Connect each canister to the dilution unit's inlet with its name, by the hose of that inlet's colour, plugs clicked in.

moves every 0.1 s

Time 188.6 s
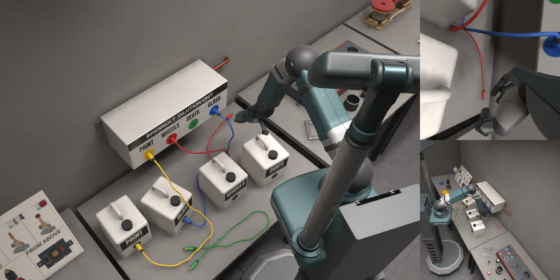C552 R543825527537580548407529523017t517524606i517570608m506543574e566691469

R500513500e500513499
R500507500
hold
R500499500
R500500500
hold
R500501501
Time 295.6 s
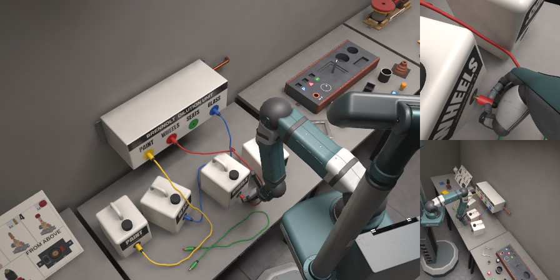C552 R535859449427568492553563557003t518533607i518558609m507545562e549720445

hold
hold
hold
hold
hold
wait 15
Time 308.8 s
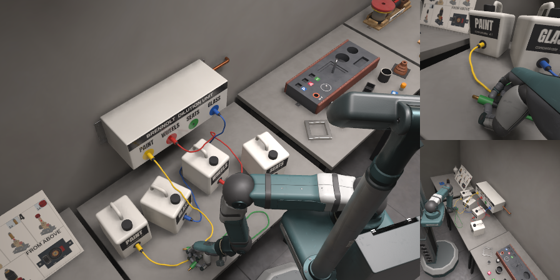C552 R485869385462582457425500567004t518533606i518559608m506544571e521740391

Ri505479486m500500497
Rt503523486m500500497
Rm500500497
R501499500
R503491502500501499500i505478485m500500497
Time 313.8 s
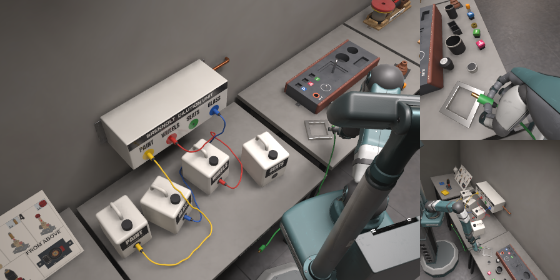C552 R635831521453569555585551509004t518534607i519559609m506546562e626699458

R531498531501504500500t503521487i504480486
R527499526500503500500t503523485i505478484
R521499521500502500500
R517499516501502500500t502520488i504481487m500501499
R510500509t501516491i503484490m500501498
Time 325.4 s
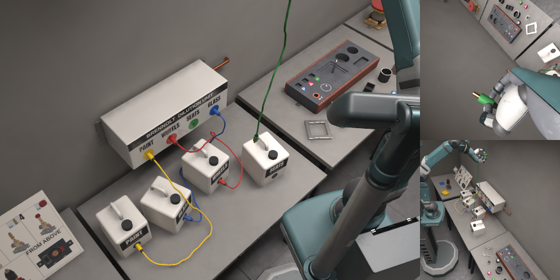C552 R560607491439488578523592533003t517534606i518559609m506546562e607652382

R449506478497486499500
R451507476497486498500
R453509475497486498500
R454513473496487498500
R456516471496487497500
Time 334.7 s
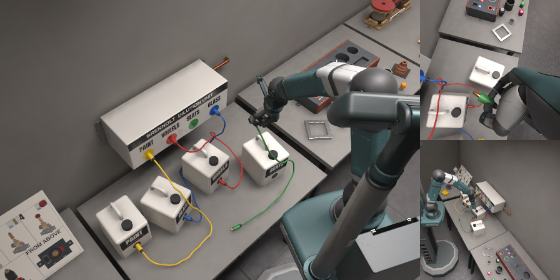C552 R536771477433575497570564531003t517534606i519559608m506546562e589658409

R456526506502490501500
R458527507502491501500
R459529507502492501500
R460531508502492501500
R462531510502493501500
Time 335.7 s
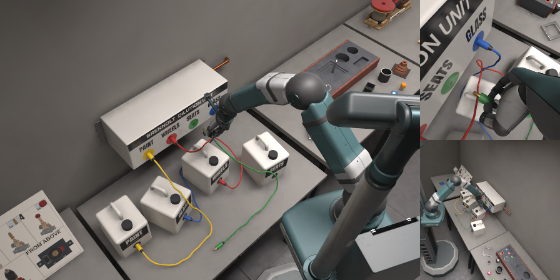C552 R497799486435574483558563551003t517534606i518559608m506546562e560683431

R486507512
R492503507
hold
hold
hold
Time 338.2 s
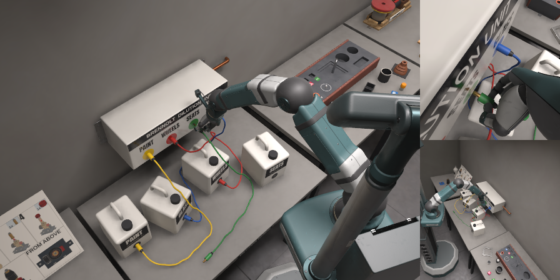C552 R489802494435574483557563553003t517534606i518559608m506546562e556690435

R499499501500499499500
R499500502500498499500
R498501503
R497500504
R496499505
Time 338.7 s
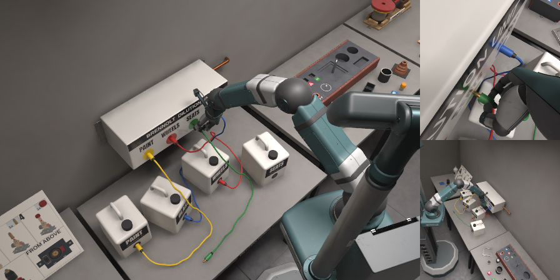C552 R488802495436574482557562554003t517534606i518559608m506546562e556691436

R497500504
R498500503
hold
hold
hold
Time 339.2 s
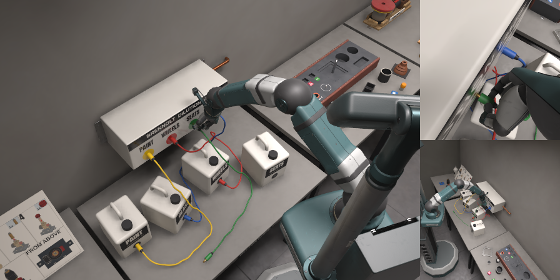C552 R487802496436574482557562554003t517534606i518559608m506546562e555692436

R492499509499501499500
R485498517498501498500
R486498516
R491499511
R496500504501500501500
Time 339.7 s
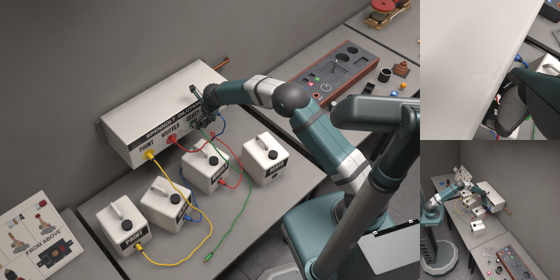C552 R485802498437575481559562552003t513535606i518559609m506546562e554697438

R501500498
R501500498
R500500499
hold
R500500500
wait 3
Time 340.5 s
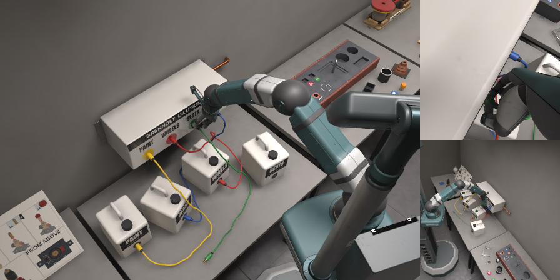C552 R485802498436575481558562552003t516534606i518559609m506546562e554694437

R501500499
hold
hold
Rt503517490i504483489
Rt501506497i501493497
Rt500499500i500501500
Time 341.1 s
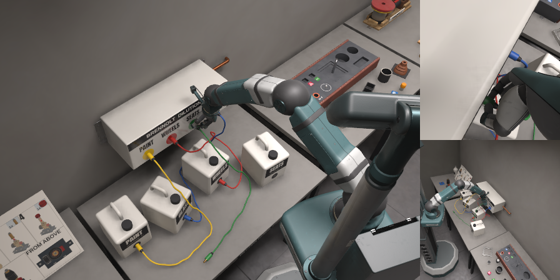C552 R485802497437575481558562552003t516534606i518559609m506546562e554694437

Rt500497500i500503500
Rt500495500i500505499
Rt500490501i499511499m500499505
Rt500490502m500499506
Rt501496500i499505500m500498508
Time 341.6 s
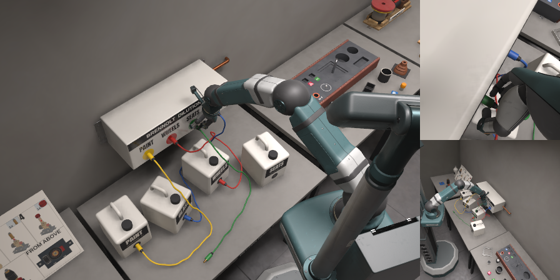C552 R486802497437575481558562552015t516526607i518568608m506545565e554694437

Rm500499507
hold
Rm500500503
Ri500499500
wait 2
R500499500
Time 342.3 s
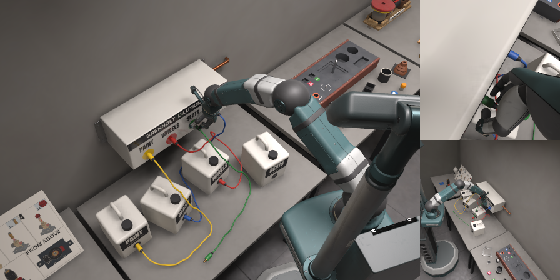C552 R486802497437575481558562552018t517524607i517569608m506543574e554694437

R503495501
R507489502500501500500
R513479504500502500500
R517472505500503500500
R512480503
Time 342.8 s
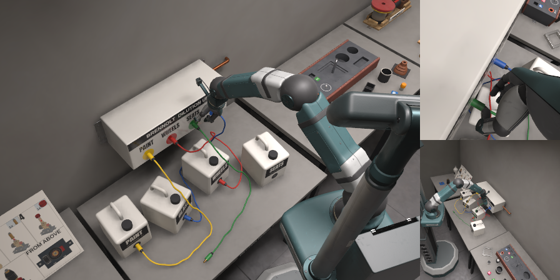C552 R491792499436575483560563550018t517524607i517569608m506543574e559688436

R504493501
hold
hold
R508498489502497501500
R515499477504493501500
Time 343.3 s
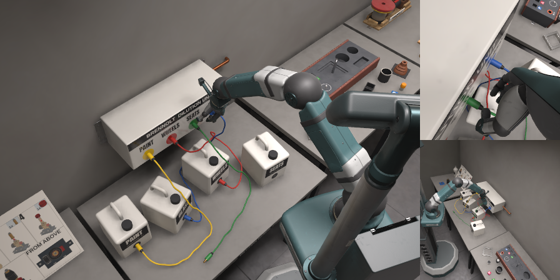C552 R494791496436575482558562553018t517524607i517569608m506543574e560685434

R513509466506488502500
R508522459507485502500
R505528457507484502500
R504528457507484502500
R505528457507483501500
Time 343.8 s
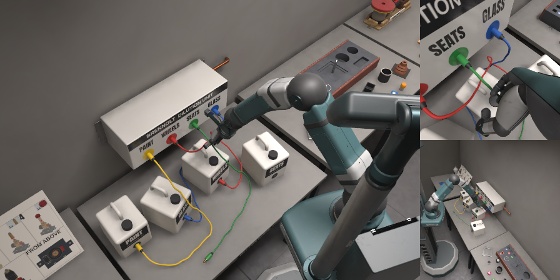C552 R498804474439575474537555575018t517524607i517569608m506543574e561679427

R504527458507483501500
R504526459508484502500
R504525458508484502500
R504524458508483502500
R504524459508484502500
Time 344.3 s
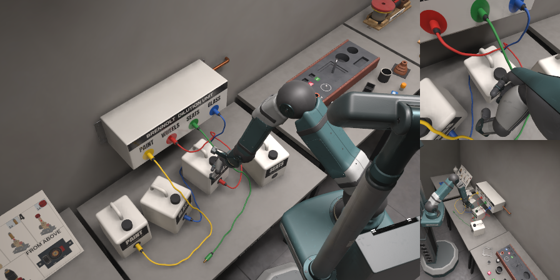C552 R501818451446578468508543590018t517524607i517569608m506543574e554682424

R503524459507484502500
R501525460507483501500
R499526461507483501500
R497527462507483502500
R495528464507484502500
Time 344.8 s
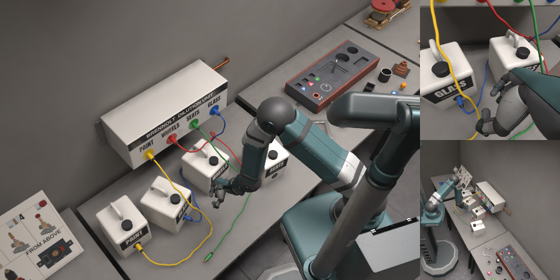C552 R501832430455581463478530593018t517524607i517569608m506543574e542693420

R496528464507484502500
R498528464507483502500
R501527464508484503500
R506526464508484504500
R510525463508484504500
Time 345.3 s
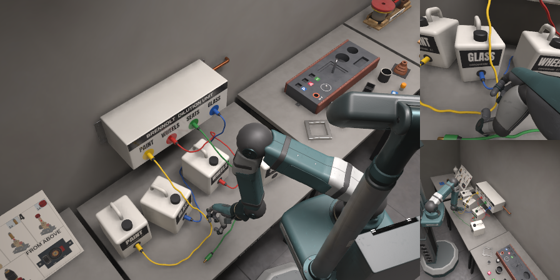C552 R503847411463585463449515585018t517524607i517569608m506543574e530711413

R513524463508484505500
R513524464507485505500
R506525469506487505500
R499524475505489504500
R498515486
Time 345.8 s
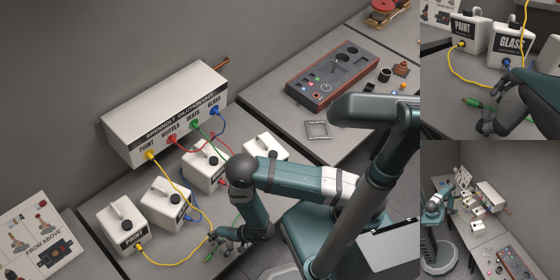C552 R506859396465587464430501571018t517524607i517569608m506543574e522731402

R499505495
R500500499500500500500
hold
R498501499500500500500t501505500i501496500
R489507498500499500500t500505498i501494498m500500499
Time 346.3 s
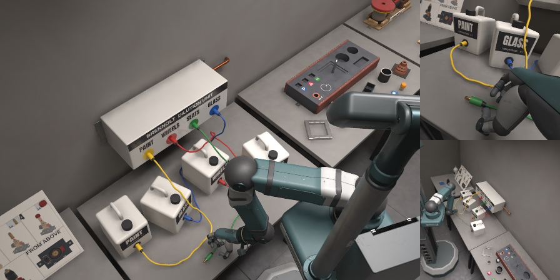C552 R506861395465586464429500570016t517525607i517569608m506543574e522732401

R482514497500498500500t500504500i500497500m500500501
R484519496500498500500t500505498i501494497m500500499
R490519496t500500501i500500501m500500501
R496511497500499500500t500502499i500496499m500500499
Rt500498501i499503501m500500501
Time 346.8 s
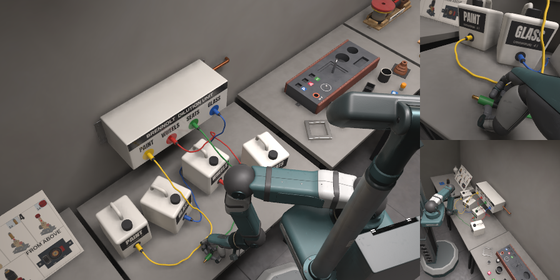C552 R499869393466586463427500568008t517530606i518563607m506543573e521739398

R500500501
R500500501
hold
hold
hold
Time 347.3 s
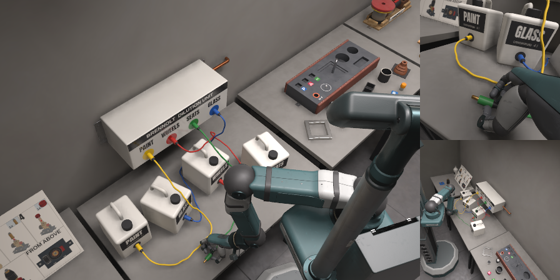C552 R499869393466587463427500568011t517529606i517566607m506543574e522739398

hold
hold
Rt500505500i500495500
hold
hold
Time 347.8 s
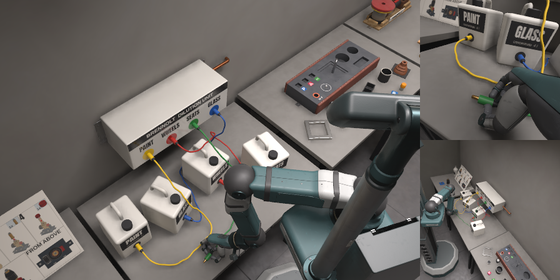C552 R499869393466587463427500568005t517533606i518562608m506543574e521739398

Ri500495500
Rt500498499i500499499
Rt501506496i502492496m500500498
Rt502514492i503486491m500500497
Rt503518490i504483490m500500497
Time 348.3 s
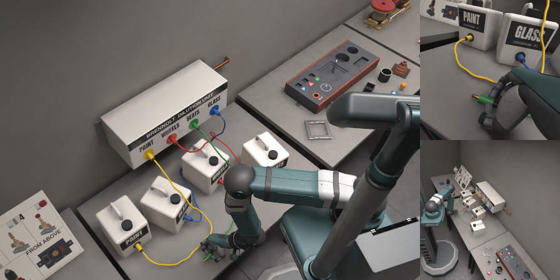C552 R499869393466587463427500568003t518533606i519560607m506543572e521739398

Rt502515491i503485491m500500497
Rt501513494i503487494m500500497
Rt500509496i502490496m500500497
Ri501490495m500500497
Rm500500497
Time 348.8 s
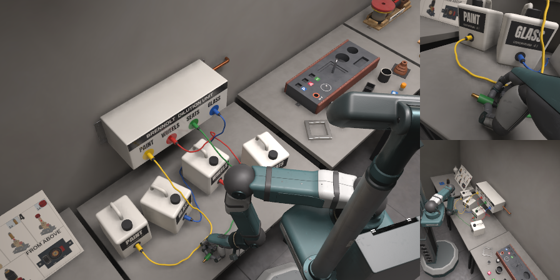C552 R499869393466587463427500568003t518534606i519559608m506543567e522739398

hold
Rm500500497
hold
R500492501498502499500
R500482501496504498500m500501499
R501476502494506497500
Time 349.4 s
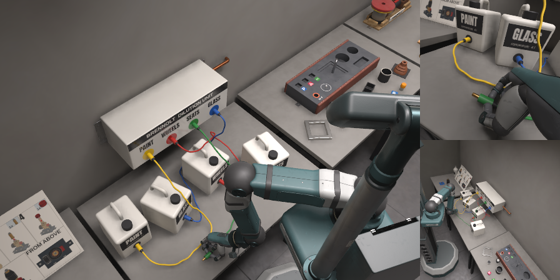C552 R499867393466586462428502570003t518534606i518559608m506543564e522735398

R501473504493508496500
R502473506491510495500
R503474507490512495500
R504476508490513495500
R505478509490514495500
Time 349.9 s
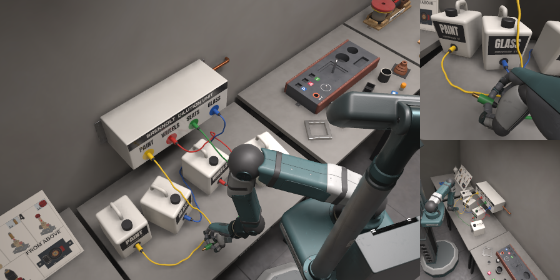C552 R500851396465582454445521581003t518534606i518559608m506544563e525717401

R505481510490515495500
R506483511490515495500
R507485512491515496500
R508486512491515496500
R509488513492515496500
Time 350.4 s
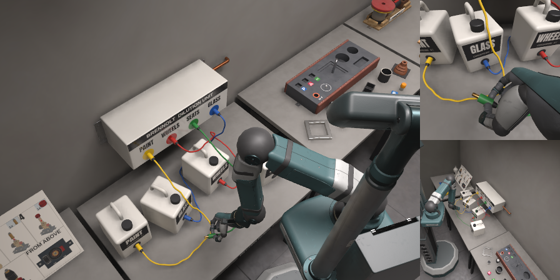C552 R503842402457576451472540587003t518534606i518559608m506544563e530704404

R510489514492516496500
R511490515492516497500
R512492515493516497500
R514493516493516497500
R515493517493517497500
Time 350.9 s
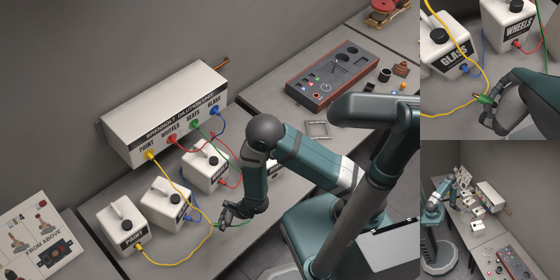C552 R509837410447572455502554584003t518534606i518559608m506544563e535697410

R517494518494517497500
R518495519494517498500
R520496520495517498500
R522497521495517498500
R524498522495518498500
